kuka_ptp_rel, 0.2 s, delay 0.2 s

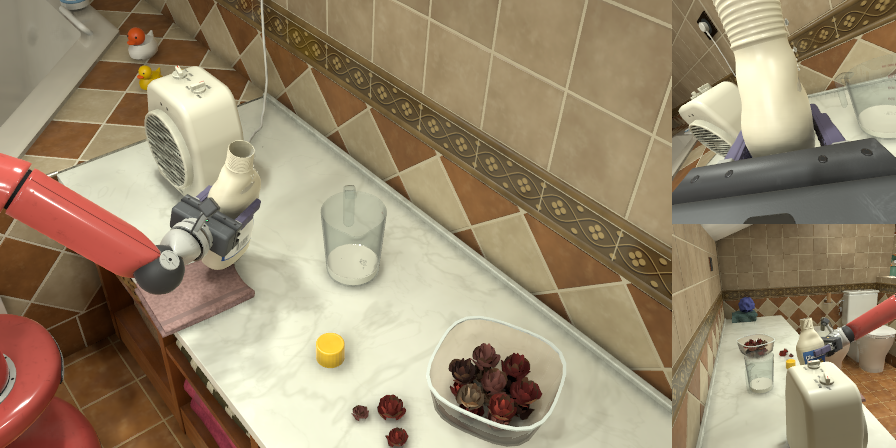R joints 44 14 2 114 99 72 -115, 570 -185 187, 89 46 -7, 43 -87 -24, 66. Torso joints 153. Camera 99 -1112 1004, 45 61 -65, 80 -60 0

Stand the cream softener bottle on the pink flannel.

PTP_REL {A1 1.14, A2 -2.69, A3 -1.41, A4 5.26, A5 -0.09, A6 1.32, A7 -6.14}
GRIP(55.6)
